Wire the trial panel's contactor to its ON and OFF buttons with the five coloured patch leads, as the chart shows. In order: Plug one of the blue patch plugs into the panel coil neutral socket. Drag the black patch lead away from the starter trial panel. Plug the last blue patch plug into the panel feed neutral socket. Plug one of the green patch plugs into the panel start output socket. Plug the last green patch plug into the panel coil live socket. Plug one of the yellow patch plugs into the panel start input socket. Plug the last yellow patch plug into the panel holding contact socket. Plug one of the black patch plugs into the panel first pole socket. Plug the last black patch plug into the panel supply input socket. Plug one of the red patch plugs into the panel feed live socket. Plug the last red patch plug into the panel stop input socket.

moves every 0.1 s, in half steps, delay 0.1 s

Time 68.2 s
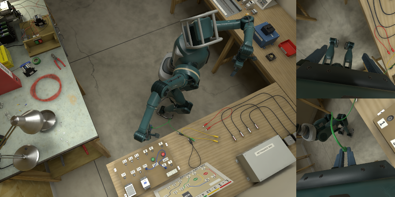C566 R510850348531585543504544410011e524766382 L660820449500600499466500406110e681783519

R471510412458548508500
R485512404458548500500
R495518404458548494500
R501524408462550490500
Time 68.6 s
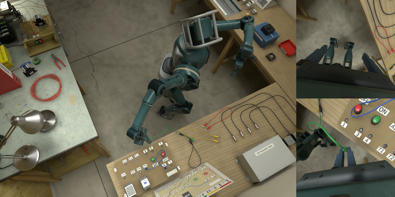C566 R504852326537593497463511408011e518769386 L660820449500600499466500406110e681783519

R505530420468550488500e470526516
R507532434474548486500e472528514
R507528450482540486500e480524510
R504524464488532490500
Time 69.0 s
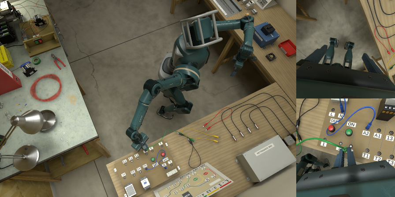C566 R504859311539585465433500425011e512775389 L660820449500600499466500406110e681783519

R502518478492522492500
R500510490496512496500
R500504496
hold
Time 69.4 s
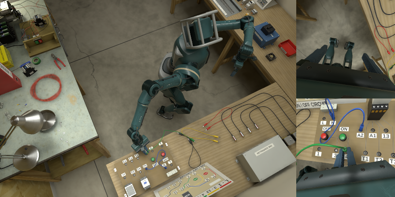C566 R504861308537582457425500434011e511777389 L660820449500600499466500406110e681783519

R502500500500500498500
hold
R500500500500500500500
hold
hold
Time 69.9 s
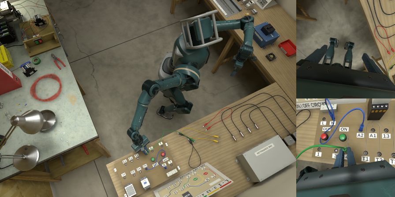C566 R504861308538582457425500434011e510777389 L660820449500600499466500406110e681783519

R496506500
R494512500
R496514500
R498514500
R500514500
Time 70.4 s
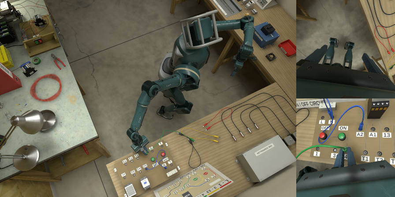C566 R503864308538582457425500434011e510779388 L660820449500600499466500406110e681783519

R500512500
R500510500
hold
hold
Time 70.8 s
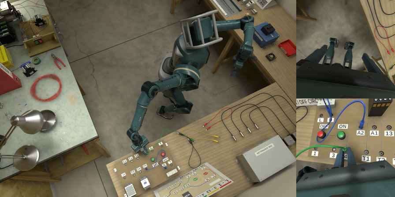C566 R504866308538582458425500433011e509780388 L660820449500600499466500406110e681783519

R500512498
R500522498
R500528498
R500530498
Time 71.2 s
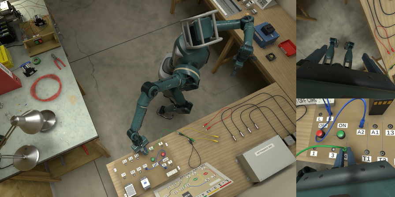C566 R503868308538582457425500434011e509782388 L660820450500600499466499406110e681783519

R500526498
hold
hold
R500508498
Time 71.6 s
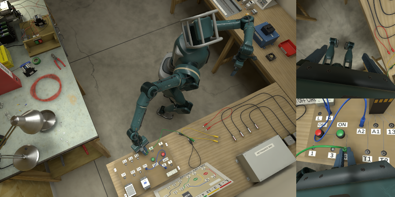C566 R503869308539581456425500434011e508783388 L660821450500600499466499406110e681783519

R500498498
R500496498
hold
hold
